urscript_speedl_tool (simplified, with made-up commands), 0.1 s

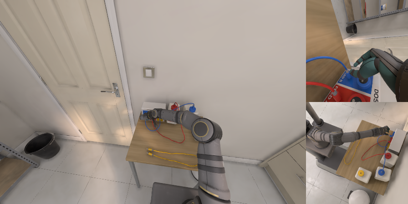R -66 627 564, 4 84 55, -100 0 6, 4, tips 13 27 104, 14 51 104, 5 37 62. Base. Camera 699, 0 62 78, 100 0 0

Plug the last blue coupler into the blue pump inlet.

speedl(in_tool([0.010, -0.004, 0.068, 0.00, 0.00, 0.00]), a=5)
rq_move(222)
set_thumb([0.000, 0.000, 0.000])
set_index([0.000, 0.000, 0.000])
set_middle([0.000, 0.000, 0.000])
set_base([0.000, 0.000, 0.00])
